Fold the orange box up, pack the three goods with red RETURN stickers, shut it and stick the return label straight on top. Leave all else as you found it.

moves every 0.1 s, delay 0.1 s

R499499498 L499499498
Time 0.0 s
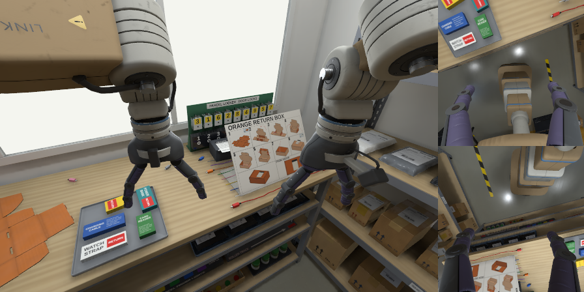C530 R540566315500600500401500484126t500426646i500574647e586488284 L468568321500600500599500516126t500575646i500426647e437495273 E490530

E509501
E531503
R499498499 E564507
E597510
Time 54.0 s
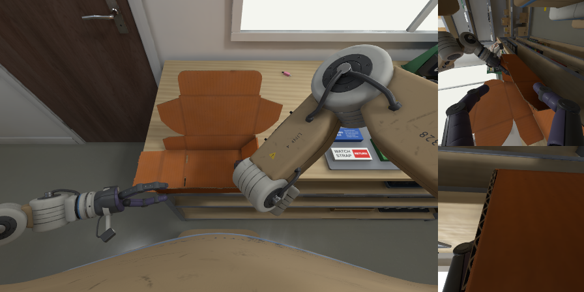C558 R521634321496575566400497497036t500475645i500527645e544545305 L457620291594521525478598499078t500548646i500453647e360561251 E500558

hold
hold
hold
L501499499
hold
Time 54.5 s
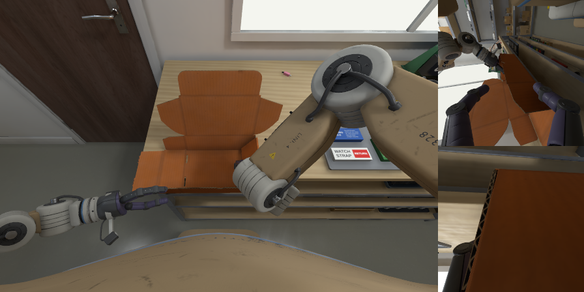C558 R521634321496575566400497497036t500475645i500527645e544545305 L457623290595519527481598499078t500548646i500453647e361564251 E500558

hold
L501499500
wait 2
L500499507500501500500
L500498517500502501500
L504496529500505501500
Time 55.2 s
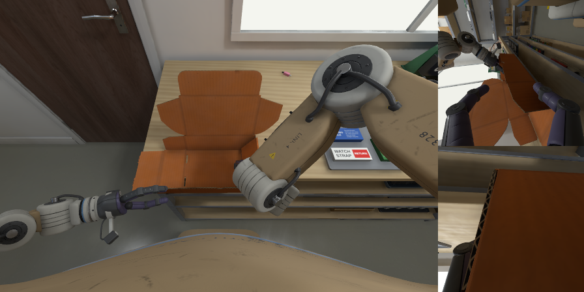C558 R521634321496575567400497497036t500475645i500527645e544545305 L457624292595519526481598499078t500548646i500453647e361564252 E500558

L510495536499507501500e511503528
L521494535499508501500e516506534
L531495526499509500500
L538497511498509500500
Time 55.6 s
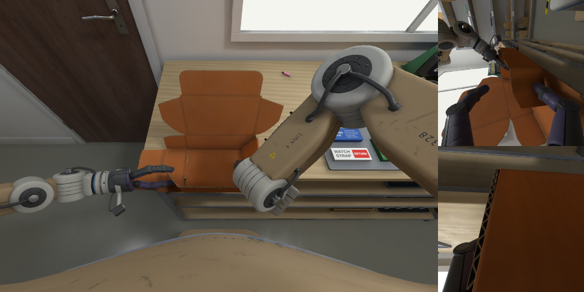C558 R521635321496575567400497498036t500475645i500527645e544545305 L461622305597520517480598500079t500549646i500453647e366566262 E500558

Rt500516495 L540498497498508501500
L535500486499508501500
L526502480499507500500
L508501487500503500500t500499500
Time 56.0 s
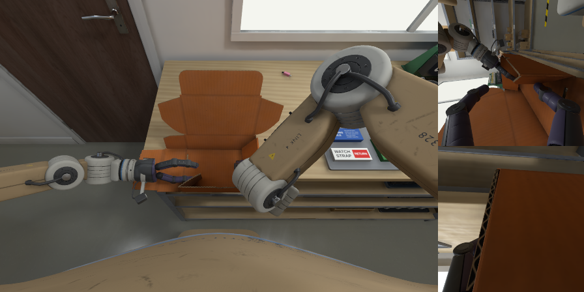C558 R521634321496575566400497498036t500475645i500527645e544545305 L477622306598521503479598500079t500549646i500453647e374571272 E500558

L490500497502500500500
L470500508505498500500
L455500517508496501500
L451499523511496501500
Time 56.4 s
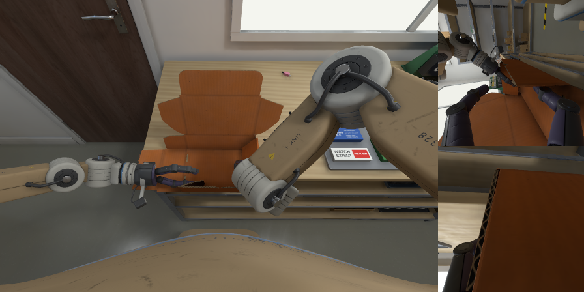C558 R521634321496575567400497498036t500475645i500527645e544545305 L473623304598521502479598503078t500548646i500453647e372570270 E500558

L453499529514496501500
L460500535517497502500
L466501540519499502500
L476502544518503502500
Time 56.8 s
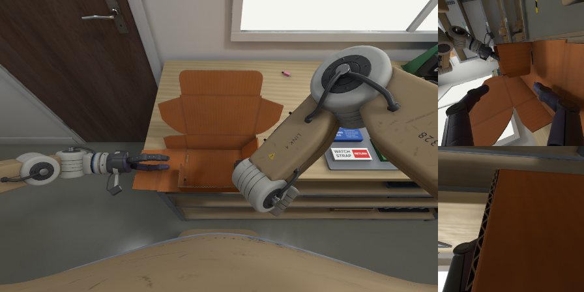C558 R521634321496575567400497498036t500475645i500527645e544545305 L453623317597521512477595522078t500548646i500453647e368565268 E500558

L488502545515506502500
L507501536510508502500
L523500522505507501500
L527498498501504501500
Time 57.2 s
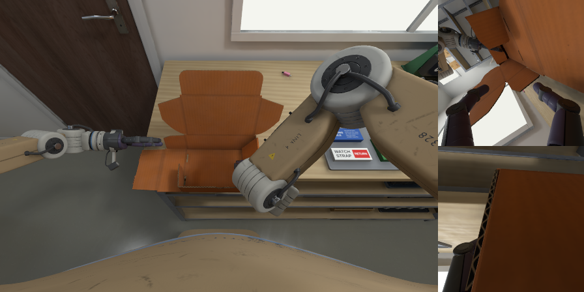C558 R521634321496575566400497498036t500475645i500527645e544545304 L447625335598520509478587544078t500548646i500453647e379567281 E500558

L525496478498500501500
L522495467494497500500e481498482
L522494465492495499500e481498480
L530495472491492499500
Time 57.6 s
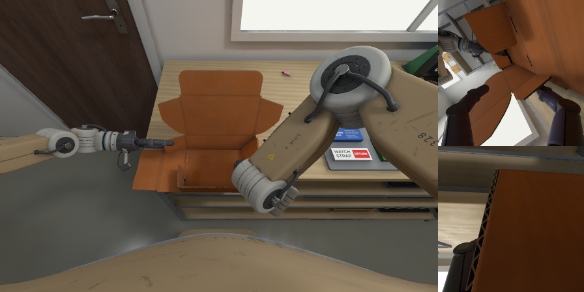C558 R521634321496575567400497498036t500474645i500527645e544545304 L457624329598521506478588542079t500548646i500453647e377567279 E500558

L539496484491491499500
L541497501492490498500
L538499513492490498500
L524499516494492498500
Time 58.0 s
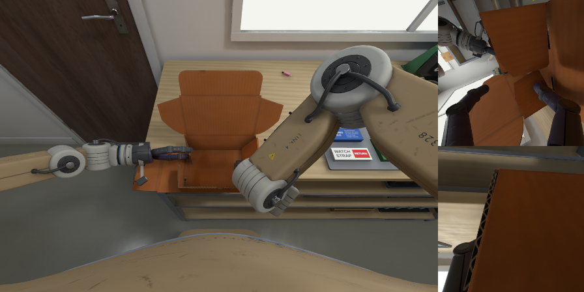C558 R521634321496575567400497498036t500475645i500527645e544545305 L472623323596521516475593527079t500548646i500453647e376570275 E500558

L506499511496494499500
L481498498498497499500
L461497485499499500500
L455496480495499500500
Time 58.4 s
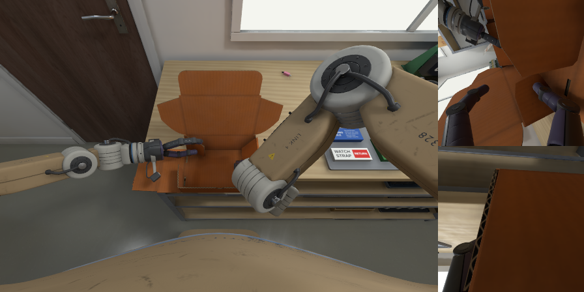C558 R521634321496575566400497498036t500475645i500527645e543545304 L474622327595520523475595518078t500548646i500453647e377573275 E500558

L462496482489498499500
L476499487478496498500
L489500492468494498500e493490497
L498501496462493498500e498493503
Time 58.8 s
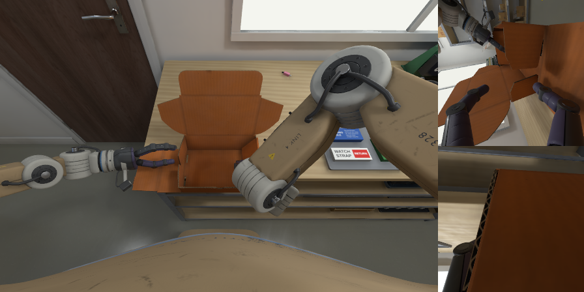C558 R521634321496575567400497498036t500474645i500527645e544545305 L458622320594524523476597499078t500548646i500453647e368566266 E500558

L501501497460492498500e499495503
L501501497459492498500
L501501498459492498500
L501501498459492498500
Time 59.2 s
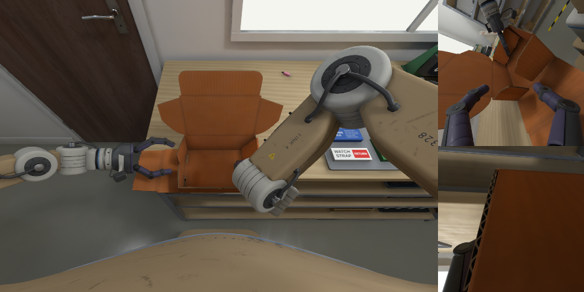C558 R521634321496575567400497498036t500474645i500527645e544545305 L457623319593533517482580443078t500548646i500453647e367564267 E500558

L501501498459492498500
L501501497460492498500
L501501498462492498500
L501501498471494499500
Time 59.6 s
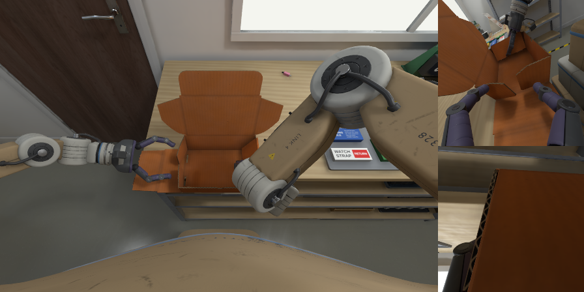C558 R521634321496575567400497498036t500474645i500527645e544545305 L457625318592537506494532405078t500548646i500453647e369565270 E500558

L501500498480496499500
L501499499490498499500
hold
hold
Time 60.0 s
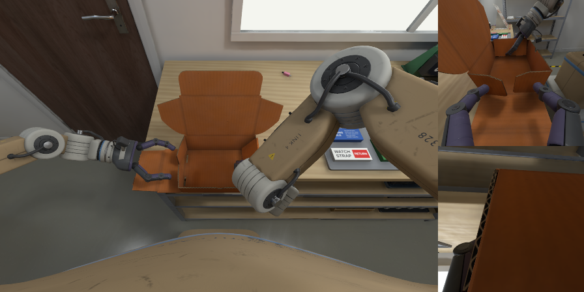C558 R521634321496575566400497498036t500474645i500527645e544545304 L457625317593537500501500400078t500548646i500453647e371566272 E500558

Lt500501500i500499500
Lt500509500i500491500
Lt500528496i500473497
Lt500540489i500457488
Lt500539482i500457482
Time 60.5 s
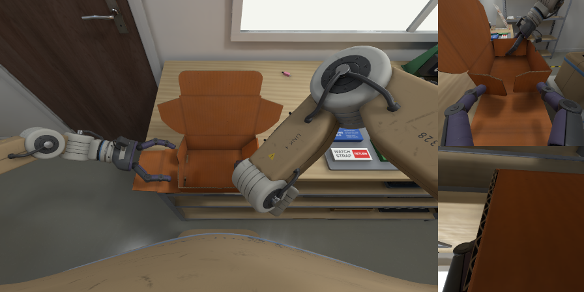C558 R521634321496575567400497498036t500474645i500527645e544545305 L457625317593537500501500400101t500560646i500442647e371566272 E500558

Lt500526484i500471484
Li500486491
hold
hold
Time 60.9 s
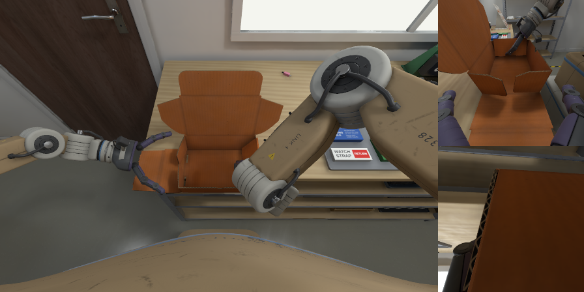C558 R521634321496575567400497498036t500474645i500527645e544545305 L457625317593537500501500400126t500595633i500401630e371566272 E500558

hold
Rt500514496i500476493 L505500499e501497504
Rt500512497i500479495 L510502500e505501506
Rt500510497i500481495 L517505500
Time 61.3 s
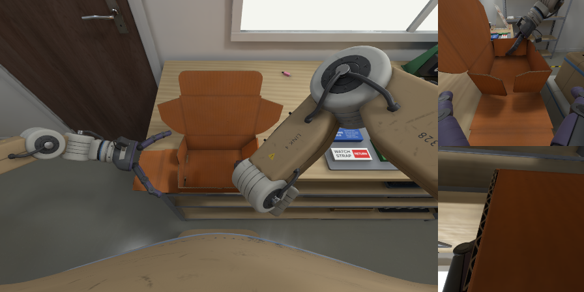C558 R521634321496575567400497498036t500474645i500527645e544545305 L458625317593537500501500400126t500601626i500398629e372566273 E500558

Rt500507498i500486497 L522507500500501501500
Rt500503499i500495499 L523507500
Rt500499500i500501500 L521505500t500495505i500506504
L517503499
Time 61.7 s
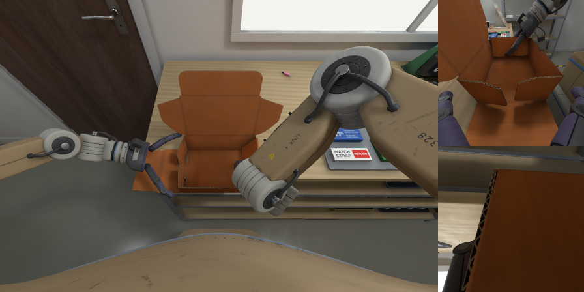C558 R521635321496575567400497498037t500473645i500527645e544546304 L466629318593537499499500400126t500601626i500398629e376570276 E500558

L512502499t500495504i500506503
L507500499t500494505i500505503
L504499499t500497502i500502501
Lt500495503i500505504
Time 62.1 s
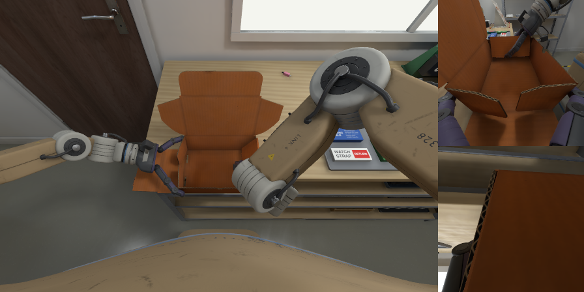C558 R521635320496575566400497498042t500472645i500530645e544546304 L471630318593537500500500400126t500595632i500405633e379572277 E500558

R501500498t500502500i500498501 Lt500492504i500511507
Rt500505499i500493500 Lt500492505i500513508
Rt500509498i500489499 Li500513508
Rt500508498i500490499 Li500512507
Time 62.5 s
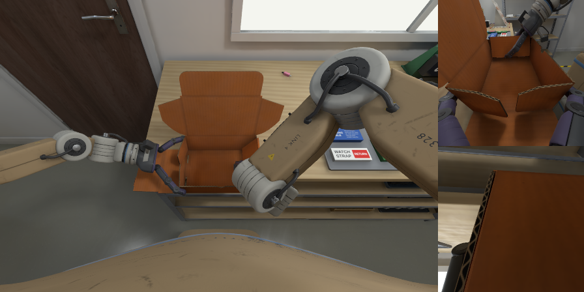C558 R521635320497575566400497498041t500471646i500529645e544546304 L471630318593537500500500400126t500591634i500407634e379572277 E500558

Rt500507499i500494500 Lt500496503i500512506
Rt500505499i500497500 Lt500494504i500512506
Rt500503500i500498500 Lt500496503i500508504
Ri500499500 Lt500498502i500506503
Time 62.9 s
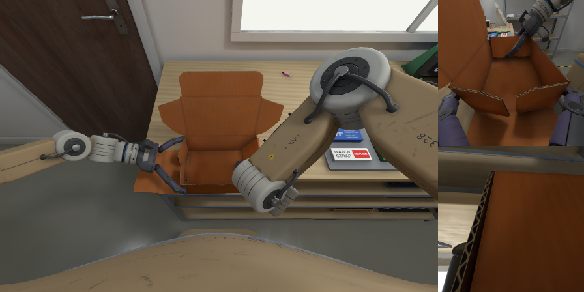C558 R521635320497575566400498498040t500472646i500528646e544546304 L471630318593537500500500400126t500589636i500410636e379572277 E500558

Rt500502500i500500501 Lt500499501i500504503
Ri500501501 Li500506503
R500499498t500502500 Lt500496502i500511505
Lt500494503i500515507
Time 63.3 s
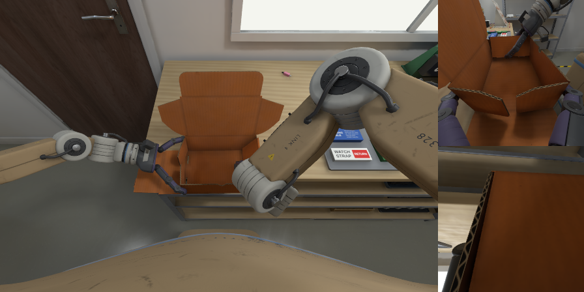C558 R521635320497575566400498498043t500471646i500530646e544546304 L471630318593537500500500400126t500590636i500410636e379572277 E500558

R500497498t500502500
R500496498 L502499497t500494504
R500496498 L502499497t500494503i500509505
Rt500502499e497496500 L502499497t500494504i500507504
